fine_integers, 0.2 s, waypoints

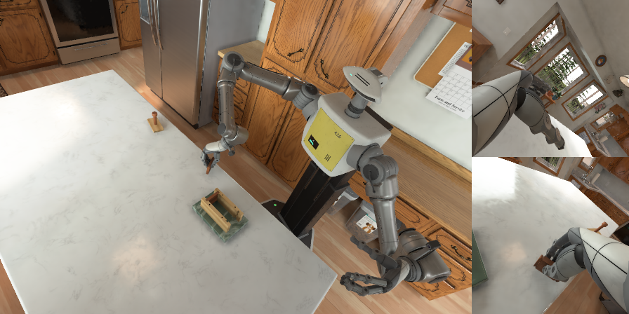R 571 -221 994, 2 12 -99, 77 -63 -6, 7, tips 17 40 135, 25 64 134, 6 63 132, -12 61 131. L 502 457 1361, 56 -83 -4, -83 -55 -6, 104, tips 9 10 133, 25 -112 135, 7 -113 135, -11 -113 131. Base. Camera 989 485 1959, -43 -54 -73, -87 45 18
57115,-22070,99441,-27487,-12929,-1092,740,1674,3982,13454,2549,6397,13409,582,6288,13230,-1156,6066,13077,50171,45690,136126,16587,-9459,16381,10370,877,988,13310,2492,-11248,13484,651,-11253,13532,-1135,-11312,13133,0,0,0

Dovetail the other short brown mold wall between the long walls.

57118,-21999,101880,-27492,-12919,-1068,0,1981,5391,12998,2462,5809,13181,576,5966,13085,-1140,5615,12891,50169,45703,136114,16589,-9471,16387,10370,878,986,13311,2493,-11248,13484,651,-11251,13532,-1135,-11312,13133,-12,3,-1
